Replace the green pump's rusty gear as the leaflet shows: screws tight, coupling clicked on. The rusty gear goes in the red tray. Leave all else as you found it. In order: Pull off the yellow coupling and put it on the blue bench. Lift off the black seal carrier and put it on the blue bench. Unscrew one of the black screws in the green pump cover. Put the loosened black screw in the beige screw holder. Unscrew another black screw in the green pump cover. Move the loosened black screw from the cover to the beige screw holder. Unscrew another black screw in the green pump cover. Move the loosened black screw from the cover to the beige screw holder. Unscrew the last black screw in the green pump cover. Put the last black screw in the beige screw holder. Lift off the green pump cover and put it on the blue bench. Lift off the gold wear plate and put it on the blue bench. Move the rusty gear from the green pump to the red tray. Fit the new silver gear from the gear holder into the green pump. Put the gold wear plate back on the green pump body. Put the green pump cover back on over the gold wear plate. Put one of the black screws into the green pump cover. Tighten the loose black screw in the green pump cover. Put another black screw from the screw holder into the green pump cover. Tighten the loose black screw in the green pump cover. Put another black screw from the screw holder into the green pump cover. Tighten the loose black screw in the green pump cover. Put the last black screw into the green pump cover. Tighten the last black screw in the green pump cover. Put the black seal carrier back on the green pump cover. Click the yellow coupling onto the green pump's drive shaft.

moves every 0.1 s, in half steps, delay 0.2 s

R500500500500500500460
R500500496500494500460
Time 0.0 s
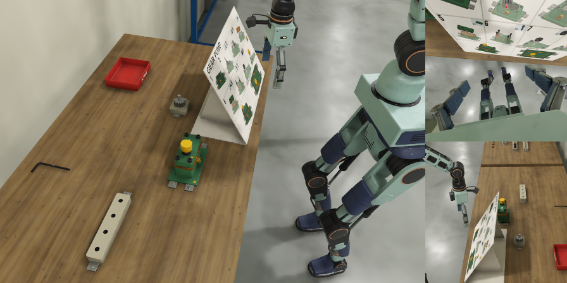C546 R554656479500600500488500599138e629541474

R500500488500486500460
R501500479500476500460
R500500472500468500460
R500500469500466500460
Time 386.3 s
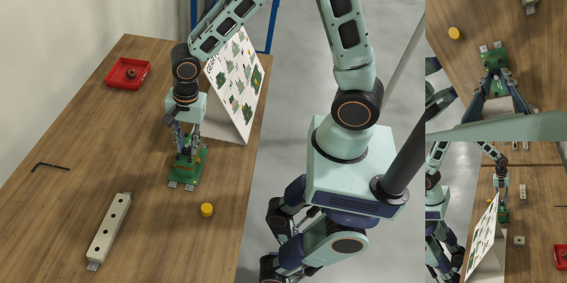C546 R491679419500600500402500522043e554548426

R500498500
hold
R500486500
R500464500
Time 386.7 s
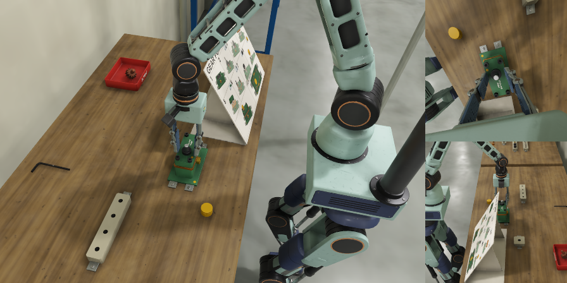C546 R491678419500600500402500522046e554548426

R509454482
R522458448
R533474417
R540490403
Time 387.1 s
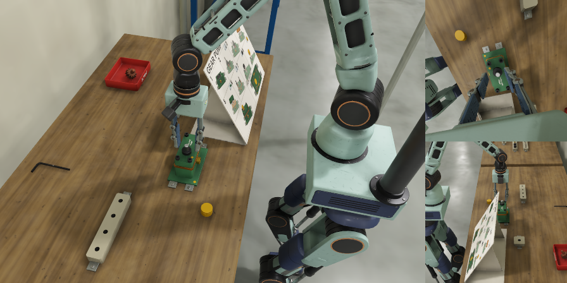C546 R494669411499600500403499522046e561545423

R539502400
R539506400
R535526414
R527556432498500499500
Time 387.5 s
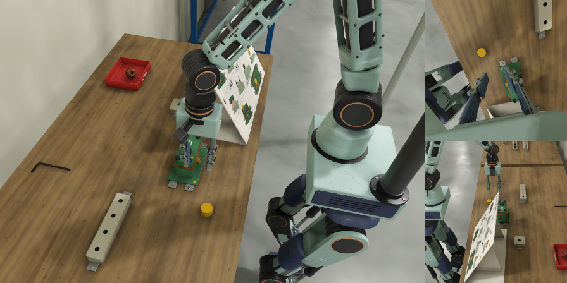C546 R501669392500600501403499522046e564543415

R517572456
R507566481
R504546493
R501520498
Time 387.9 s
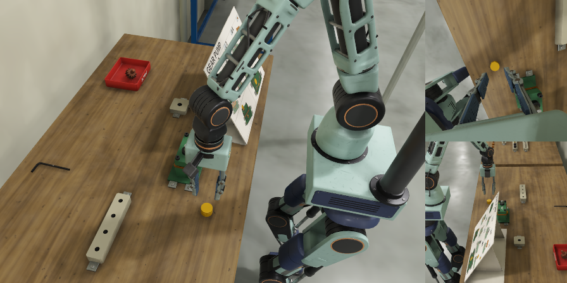C546 R505683382500600501403500522046e554547412

hold
hold
hold
R500528500
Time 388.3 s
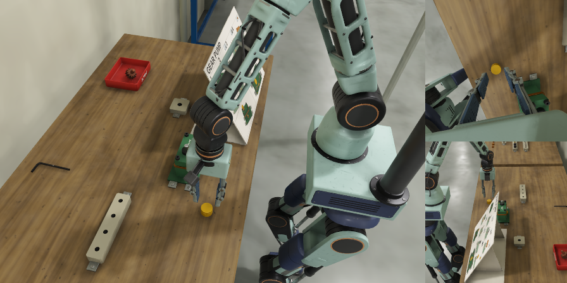C546 R505685382500600500403500522046e553548412

R503556499
R501558498
R501540498
R503520499
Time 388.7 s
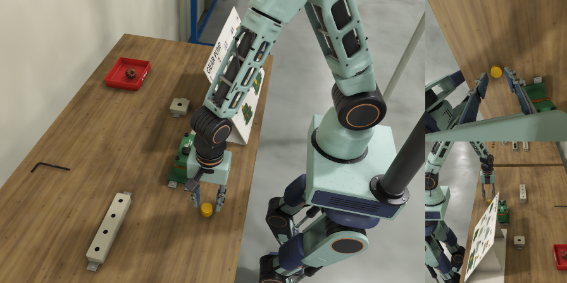C546 R505694382500600501403500522046e546552410

R502508501
R500500500
hold
hold
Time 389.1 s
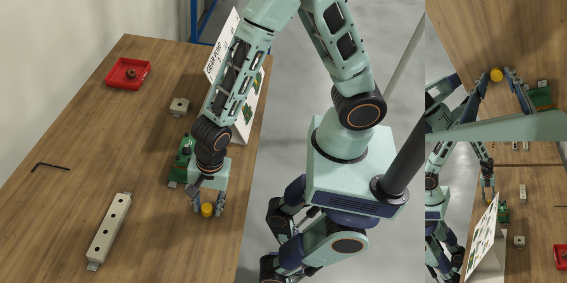C546 R506697381500600501403500522046e544553409

hold
R500500500498500499460
R500500500498500499460
R500500500500500500460
R500500500500500500461
hold
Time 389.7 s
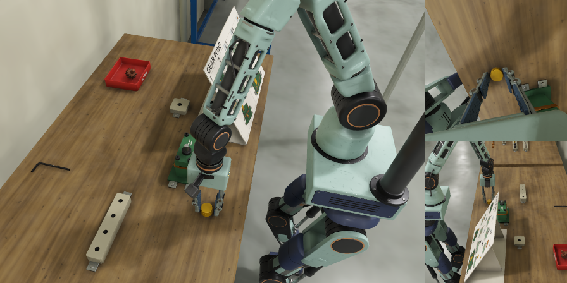C546 R506697381500600500403500522032e544553410

hold
hold
hold
R500494500
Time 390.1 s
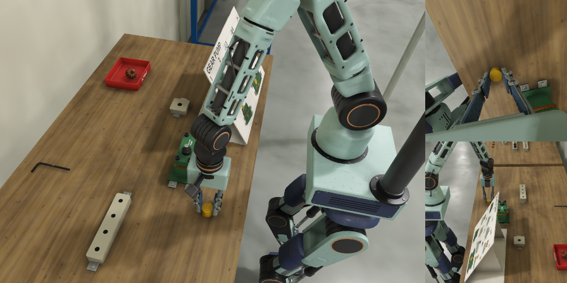C546 R506697381500600500403500522031e543553410

R500486500
R499460502
R497426505
R496404511500500500500
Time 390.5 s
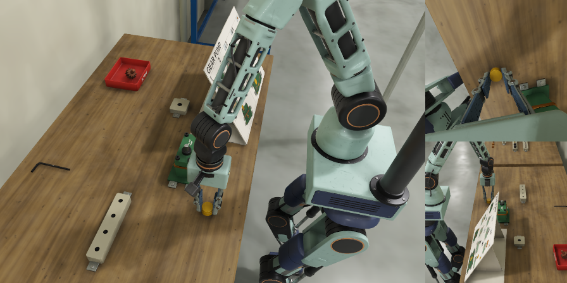C546 R506690382500600500403500522031e547551411

R492400521
R483408539
R473424561501500498500
R466450580
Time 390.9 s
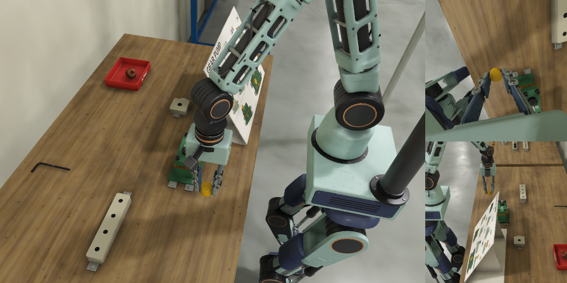C546 R503670388500600499403500522031e563543414

R460478593
R460498597
R460504597
R467508578
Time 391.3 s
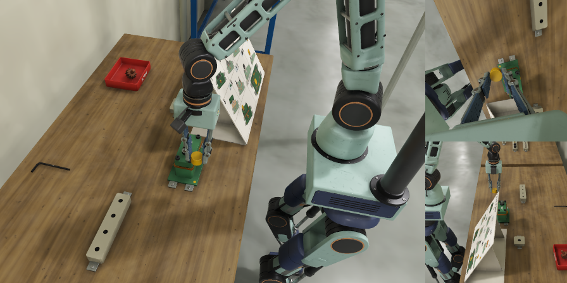C546 R495665408501600499403501522031e565543419

R479516555
R488516532
R493508515
hold
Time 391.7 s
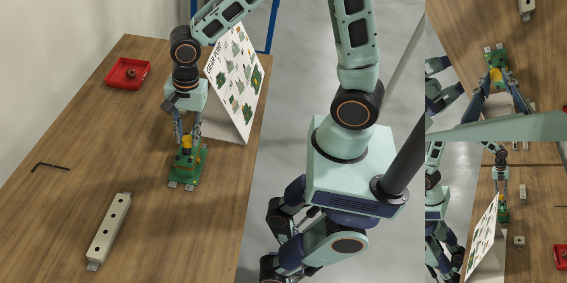C546 R491668419501600499403501522031e560545425

hold
R501506498
R501514498
R501516498
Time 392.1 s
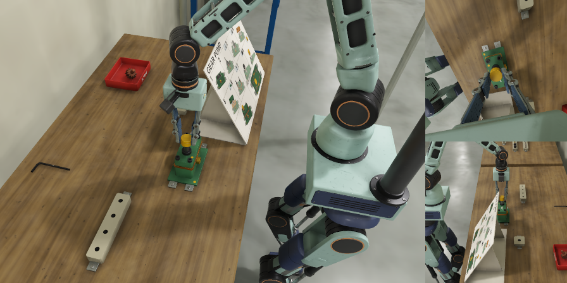C546 R491669419500600500403500522031e560545425

R501516498
R500512500
R502512501
R502514501500500500500
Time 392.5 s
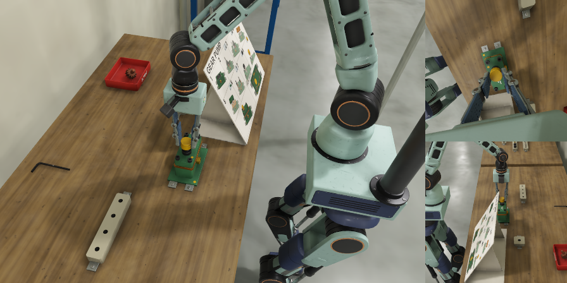C546 R490671419500600500403500522031e558546425

R503516499
R503516499
R502518501
R502522501
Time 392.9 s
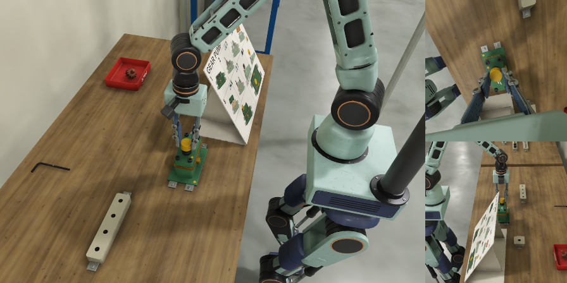C546 R491672419499600500403499522031e558546425

R502524501
hold
hold
R502512501
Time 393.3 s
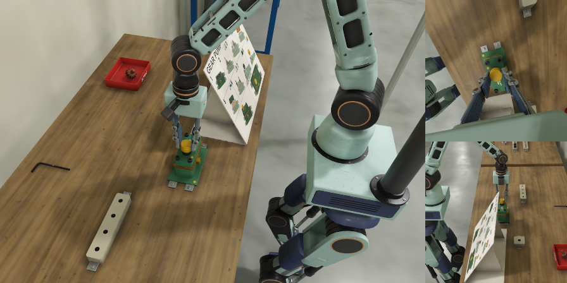C546 R490673419499600500403499522031e557547426

R502508501
R502504501
R502500501
R502498501
hold
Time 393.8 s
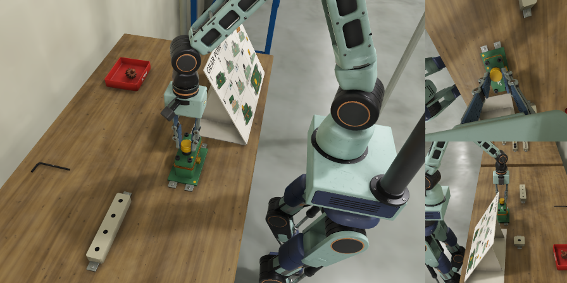C546 R491673419500600500403500522031e557547426

R500496500
hold
hold
R500500500
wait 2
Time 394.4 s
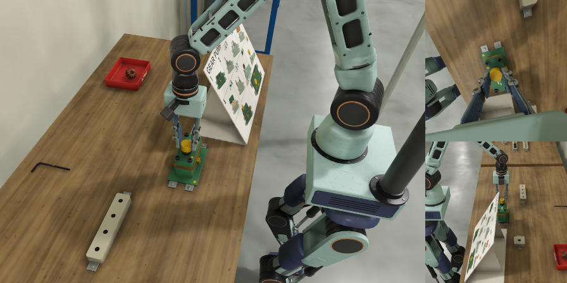C546 R491673419500600500403500522031e557547426

hold
R500500500500500500539
hold
hold
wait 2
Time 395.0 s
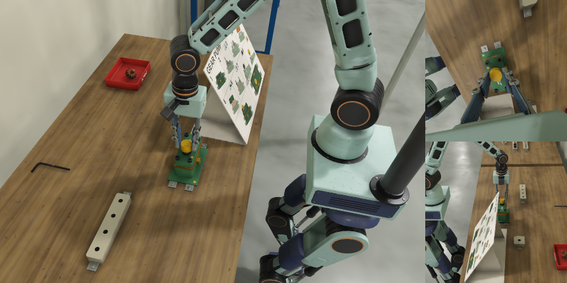C546 R491673419500600500403500522050e557547426

hold
R502486501
R502452501
R500422500
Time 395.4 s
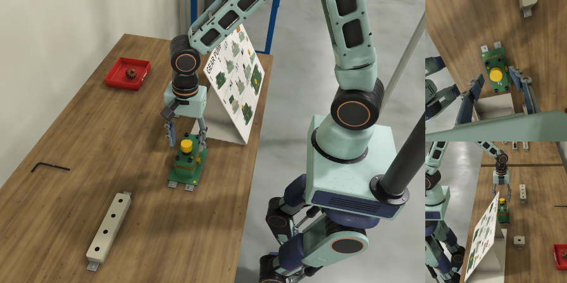C546 R491672419500600500403500522070e558546425

R500408500
R500412500
R500432500
R500458500
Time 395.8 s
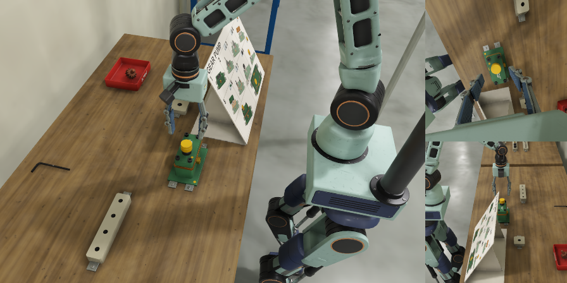C546 R491654419500600500403500522070e568542421

R500484500
hold
R500500500
hold
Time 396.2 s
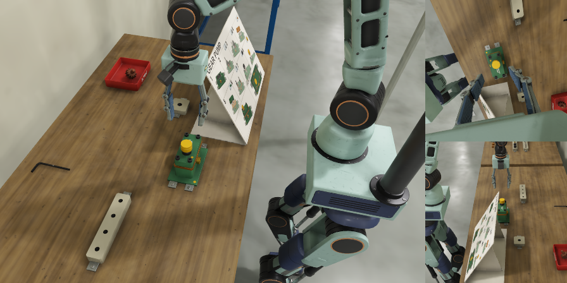C546 R491648419500600500403500522070e571541420

hold
hold
hold
hold
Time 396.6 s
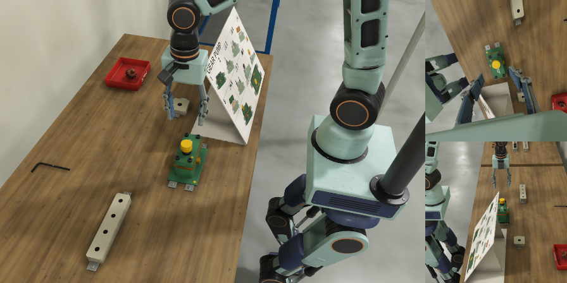C546 R491648419500600500403500522070e570541420

hold
hold
hold
hold
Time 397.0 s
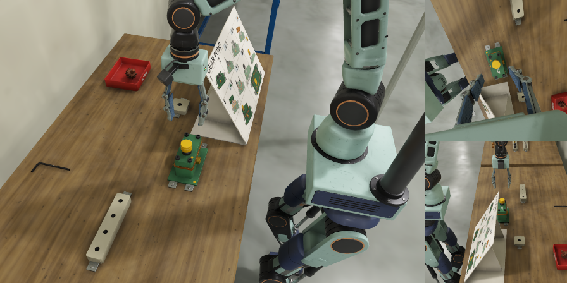C546 R491648419500600500403500522070e570541420

done
